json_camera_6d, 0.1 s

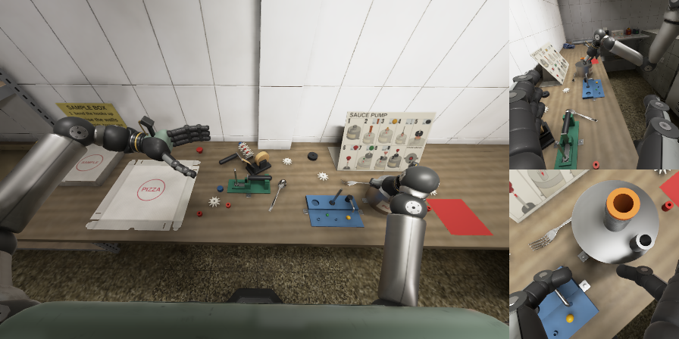R 519 85 664, 35 24 90, 80 43 -43, 52, tips 0 -36 132, 23 102 130, 0 34 134, -23 100 132. L -165 -53 496, 99 15 5, -10 85 -52, 126, tips 0 76 145, 23 -74 147, 0 -74 147, -23 -74 147. Base. Camera 1559, 0 -65 -76
{"right": {"position": [0.519, 0.085, 0.664], "rotation": [0.493, -0.869, 0.043, 0.796, 0.431, -0.425], "gripper": 0.052, "thumb": [0.000, -0.036, 0.132], "index": [0.023, 0.102, 0.130], "middle": [0.000, 0.034, 0.134], "ring": [-0.023, 0.100, 0.132]}, "left": {"position": [-0.165, -0.053, 0.496], "rotation": [0.124, -0.512, -0.850, -0.102, 0.845, -0.524], "gripper": 0.126, "thumb": [0.000, 0.076, 0.145], "index": [0.023, -0.074, 0.147], "middle": [0.000, -0.074, 0.147], "ring": [-0.023, -0.074, 0.147]}, "base": [0.000, 0.000, 0.000]}

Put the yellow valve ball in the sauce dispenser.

{"right": {"position": [0.480, 0.116, 0.673], "rotation": [0.458, -0.887, 0.062, 0.821, 0.395, -0.412], "gripper": 0.052, "thumb": [0.000, -0.036, 0.132], "index": [0.023, 0.102, 0.130], "middle": [0.000, 0.034, 0.134], "ring": [-0.023, 0.103, 0.129]}, "left": {"position": [-0.165, -0.052, 0.496], "rotation": [0.124, -0.511, -0.850, -0.101, 0.846, -0.524], "gripper": 0.126, "thumb": [0.000, 0.076, 0.145], "index": [0.023, -0.074, 0.147], "middle": [0.000, -0.074, 0.147], "ring": [-0.023, -0.074, 0.147]}, "base": [0.000, 0.000, 0.000]}
